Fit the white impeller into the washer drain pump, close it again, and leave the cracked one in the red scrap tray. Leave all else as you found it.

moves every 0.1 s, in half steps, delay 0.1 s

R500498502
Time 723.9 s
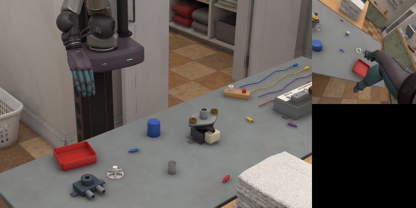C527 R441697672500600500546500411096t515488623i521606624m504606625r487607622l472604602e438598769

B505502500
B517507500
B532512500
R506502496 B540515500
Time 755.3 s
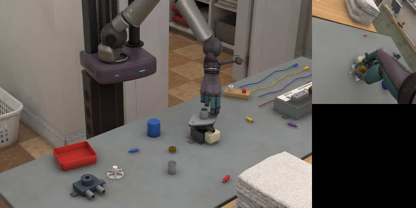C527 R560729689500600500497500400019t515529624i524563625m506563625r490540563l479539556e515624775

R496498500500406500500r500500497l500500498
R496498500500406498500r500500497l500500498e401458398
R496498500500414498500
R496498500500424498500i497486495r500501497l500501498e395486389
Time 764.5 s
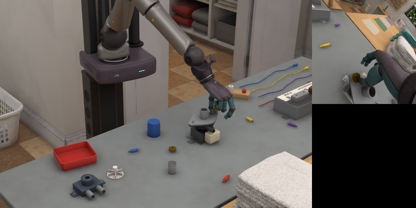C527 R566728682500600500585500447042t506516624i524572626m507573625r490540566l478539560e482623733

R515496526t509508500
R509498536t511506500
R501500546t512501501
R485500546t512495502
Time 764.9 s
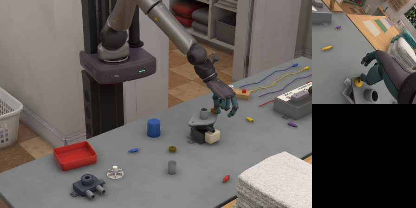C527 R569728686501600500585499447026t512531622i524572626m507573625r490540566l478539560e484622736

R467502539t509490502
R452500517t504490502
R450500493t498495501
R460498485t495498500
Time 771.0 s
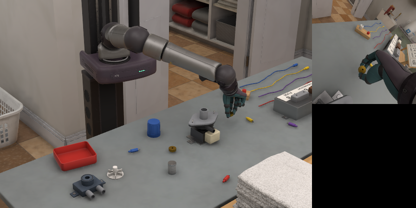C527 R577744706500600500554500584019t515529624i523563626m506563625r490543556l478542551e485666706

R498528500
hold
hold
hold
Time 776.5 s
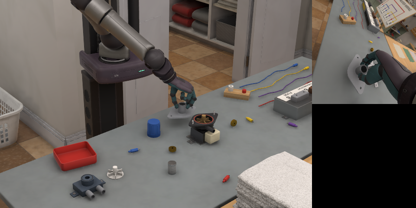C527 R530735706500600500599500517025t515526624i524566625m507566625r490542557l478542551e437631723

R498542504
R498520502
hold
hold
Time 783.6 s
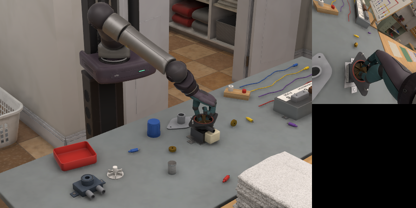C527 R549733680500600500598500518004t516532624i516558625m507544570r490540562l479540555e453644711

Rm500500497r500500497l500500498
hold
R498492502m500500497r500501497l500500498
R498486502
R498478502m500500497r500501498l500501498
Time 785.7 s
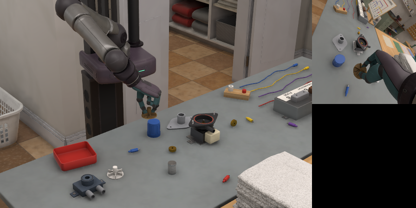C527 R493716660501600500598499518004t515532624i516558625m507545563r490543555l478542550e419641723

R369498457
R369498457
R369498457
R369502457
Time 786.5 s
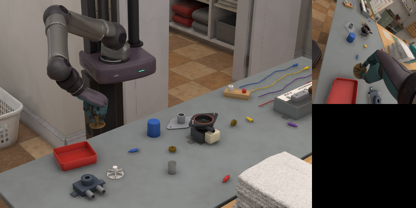C527 R448718645501600500598499518004t516532624i519557626m507545563r490543555l478542550e409654722

R415576474t503522492i500478490
R446578483t504524491i501477489
R472564493t503518494i503483493
R490538498
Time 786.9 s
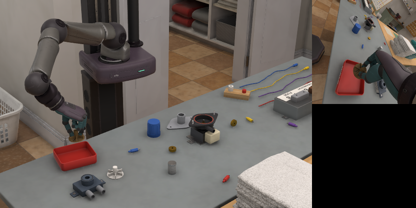C527 R435729640501600500598499518004t516532624i516557625m507545563r490543555l478542550e408663718

R498518502
hold
hold
hold
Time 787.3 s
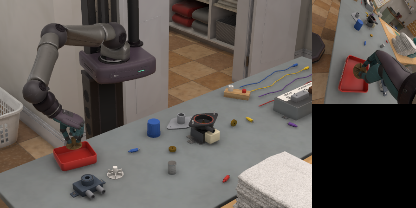C527 R433734640500600500598500518004t516532624i516557625m507545563r490543555l478542550e408666717

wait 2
R504496504
hold
R504496504
hold
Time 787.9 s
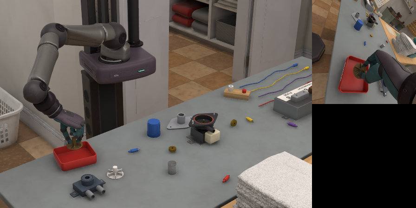C527 R434734640500600500598500518004t516532624i516557625m507545563r490543555l478542550e408665717

hold
R500508500t502516495i503484494
R500522496t501514496i502486495
R500540494t502512497i502488496
R502552496t502511497i502489496
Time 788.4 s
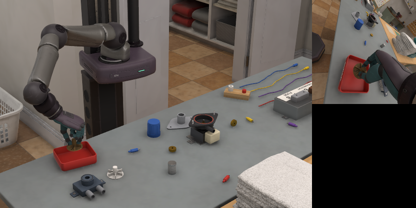C527 R433738639500600500598500518005t516531624i516558625m507545563r490543555l478542550e408667716

R502550500t502510497i502490497
R500542502t501509497i501491497
R500532502
R500526502t501508498i501491497
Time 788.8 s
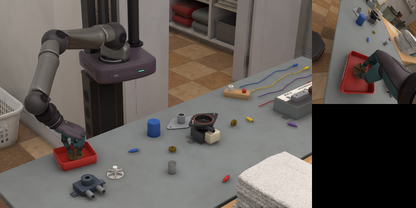C527 R434745639500600500598500518005t516531624i516558626m507545563r490543555l478542550e408671715

R500516502i501492497
hold
R500500504l500500501
Rt501508498i501492498r500500501
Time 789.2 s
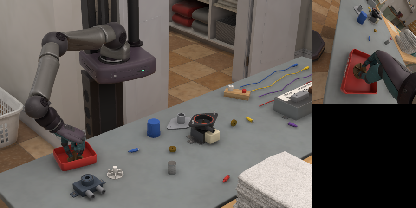C527 R433748639500600500598500518005t516531624i516558625m507545563r490543556l478542550e408673715

hold
hold
Rt501504499i501496499
R502496502t500501500i500500499r500500499
R502484502t500498500i500502500
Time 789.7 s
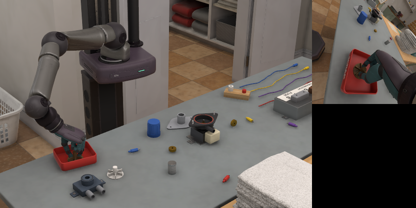C527 R433748639500600500598500518006t516531624i516558626m507545563r490543557l478542551e408673715

R502466502t500496500i499504500
R502446502500504500500t500493500i499508500m500500502r500499502l500500501
R502434502500512500500t499493500i499509499m500497504r500499504l501498503
R506426500500524500500t500499500i500505500m500499507l501497504
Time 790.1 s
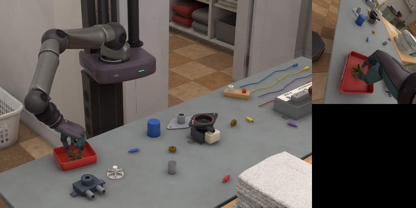C527 R434741639500600500599500516016t516524624i515566625m507544565r490542558l478541552e408668716

R514424494500534500500t499502500m499500504r500499506l501499504
R526430487500540500500i500499500m499501505l500500503e491452526
R538440481500542500500m499500505r500499505l500500503
R549452475500542500500m500500505
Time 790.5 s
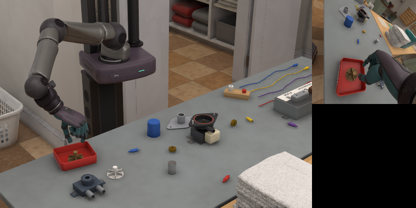C527 R437729636500600500600500494014t515526624i515568625m506543571r490541564l478540557e407660720

R557462469498544500500m500500502
R565474464498544500500m500501501r500500501l501500502
R573482460498544500500
R579490456500544498500m500500501
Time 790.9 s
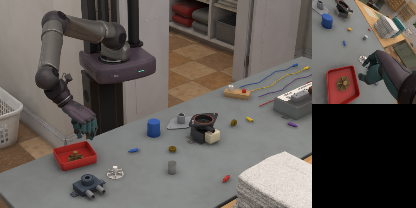C527 R448724630500600500595500469014t515526624i515568625m506544574r490540566l479539559e410653721

R579498454500544500500
R577506456498544500500
R573514460498542500500
R565524466498542500500
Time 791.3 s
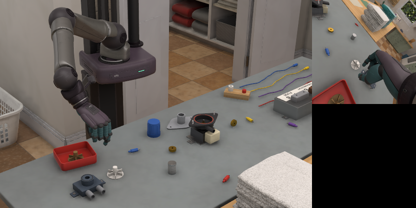C527 R459724623500600500585500448014t515526624i515568625m506543574r490540566l479539560e416651718

R555534471498544500500
R543546475498544500500
R534554481498542500500
R522552489500534500500
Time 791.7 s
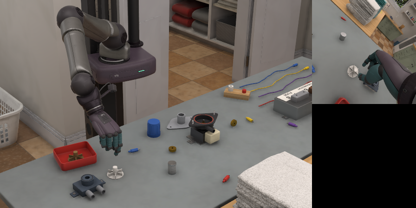C527 R469732617500600500567500426014t515526624i515568625m506543574r490540566l479539560e426648715

R512544496500524500500
R504526500498514500500
hold
hold
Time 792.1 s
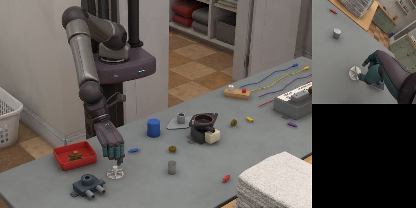C527 R470738616500600500558500419014t515526624i515568625m506543574r490540566l479539560e430648713

hold
hold
R500510504
R498522504500498500500
R498540504
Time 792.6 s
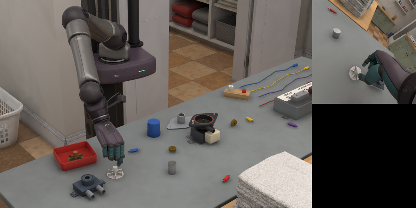C527 R470740616500600500558500419014t515526624i515568625m506543574r490540566l479539560e429648713

R498548502500498502500
R500546502
R500536502t500505500i500496500
R500520502500498500500
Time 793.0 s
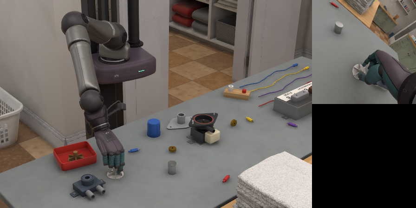C527 R470748616500600500559500419013t515527624i515567625m506543574r490540566l479539560e429653711

Rt500505500i500496500
R500502502t500504500i500495500
Rt500504500
Rt500502500
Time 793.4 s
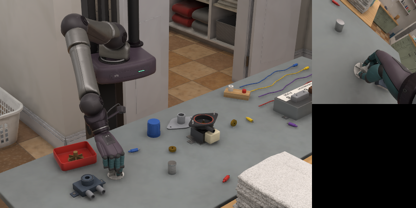C527 R470749616500600500560500420007t515532625i515563626m506543574r490540566l479539560e429654710

Rt501505498i501495498m500500499r500500499l500500499
Rt501510497i502490497m500500497r500500497l500500497
Rt501515495i502486495
R500488502i502487496m500500497r500500497l501500497
R500472502500496500500m500500497r500500497l501501498
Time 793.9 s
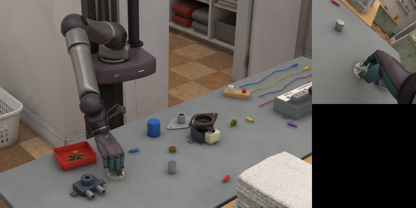C527 R470749616500600500560500420004t515533624i516561625m506543572r490540563l479539557e429654710

R504444506500488500500t502513496m500500497l501501498
R510414510500480500500i502487496m500500497r500500497l500500498
R523392519500470500500
R539384533500464500500t502514496m500500497r500501497l500500498
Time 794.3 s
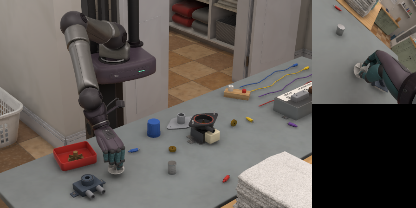C527 R471739617500600500565500424004t515534624i516561625m506544568r490540560l479540554e428649713

R557394549500460500500
R578414564502458500500m500500497r500501498l500501498
R592438576502458500500
R600460581502460500500m500501498r499501498e508474514
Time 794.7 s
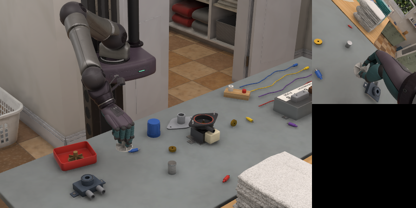C527 R481722625499600500581500442003t515534624i516561625m506544565r490541558l479540552e428642718

R604478587500464500500
R606490587500468500500m500501498l500501499
R606496589500468500500
R608498589500468498500
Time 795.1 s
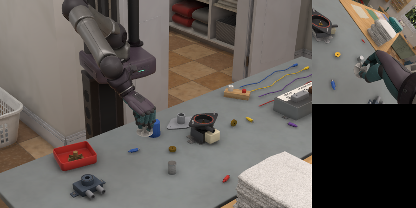C527 R497719637499600500591501458004t515534624i516561625m507545563r490542556l478541551e430639719

R606500589500468498500
R606498587500468498500
R606500587502468500500
R606500587502468500500
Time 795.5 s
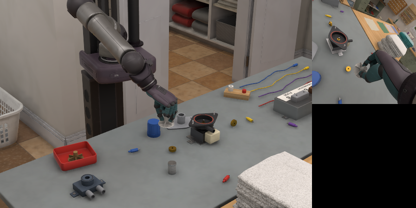C527 R515718652500600500597500476004t515534624i516561625m507545562r490542556l478542551e435636719

R606502589500468500500
R606504589500468500500
R602510585500468500500
R598520582500466500500
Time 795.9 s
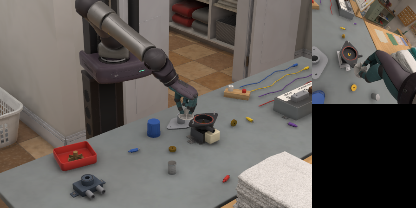C527 R536719669499600500600501498004t515534624i516561625m507545562r490542556l478542551e445636717

R578530566500470498500
R553536547500476498500
R527530525500484498500
R510518512
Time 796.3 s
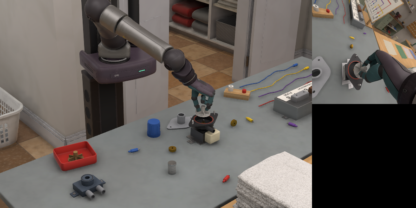C527 R549724679500600500599500515004t515534624i516561625m507545562r490542556l478542551e452640713

R502506504500496500500
hold
hold
hold
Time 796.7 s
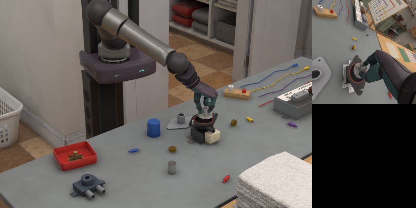C527 R550726680500600500598500517004t515534624i516561625m507545562r490542556l478542551e452641712

hold
hold
R496500500
hold
R496500500
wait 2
R496502500500502498500
R494508500
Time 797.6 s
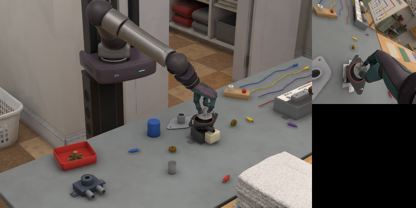C527 R550726680500600500598500517004t515534624i516561625m507545562r490542556l478542551e452641712

R492512500500504496500
R494512502500504496500
R496512502500504498500
R496512502e496512494
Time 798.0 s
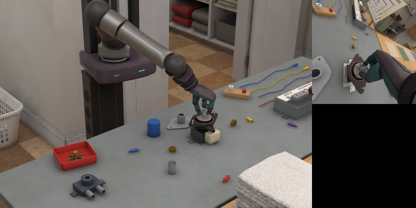C527 R549728680502600500599498515004t515534624i516561625m507545562r490542556l478542551e450642712

R498512500
R498510500
R498510500
R498510502
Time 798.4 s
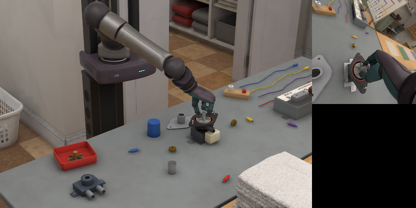C527 R549730680501600500599499515004t515534624i516561625m507545562r490542556l478542551e450643711

R498510502
hold
hold
hold
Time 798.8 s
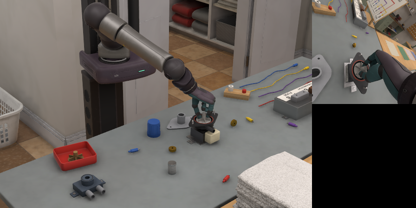C527 R549731680502600500599498514004t515534624i516561625m507545562r490542556l478542551e450644711

R498512502
R498518502
R498524502
R498528502
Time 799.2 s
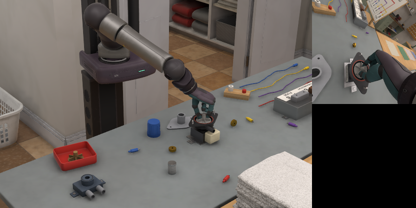C527 R549732680502600500599498514004t515534624i516561625m507545562r490542556l478542551e450644710

R498530502
R496532502
R496528502
hold
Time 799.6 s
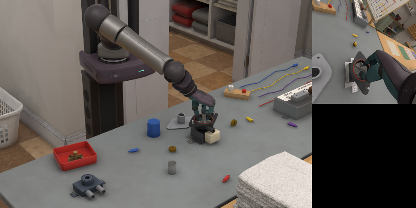C527 R549734680502600500599498514004t515534624i516561625m507545562r490542556l478542551e451645710

R498518502
R498510502
R498502502
R496494502
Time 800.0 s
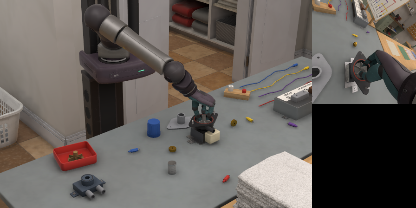C527 R549734680502600500599498514004t515534624i516561625m507545562r490542556l478542551e451645710

hold
R498494502
hold
hold
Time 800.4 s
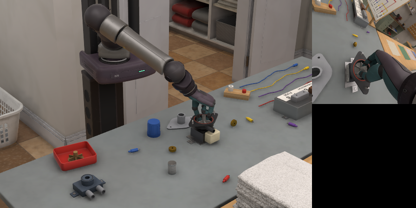C527 R549734680501600500599499514004t515534624i516561625m507545562r490542556l478542551e450645710

Rt501506498i501493498
R498494502t500501500i500500501
R498484502t500498500i500502500
R498472502t500496500i500504500
R498456502500498502500t500494500i500505499m500500502r500499502l500499501
R498446502t500494500m500497504r501497503l501497503
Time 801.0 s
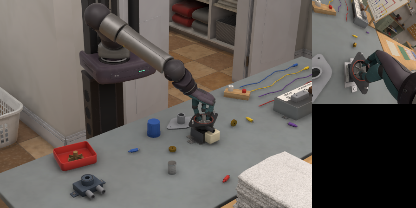C527 R549731680502600500599499515008t515531624i516564626m507545562r490542556l478542551e450643711

R498446500i499502500m500499508r500499506l500499504
R500456500500500502500m500499509l501499503
R498474500m500500503r500500503l500501504
R500486502m500500502r500500502l501499504
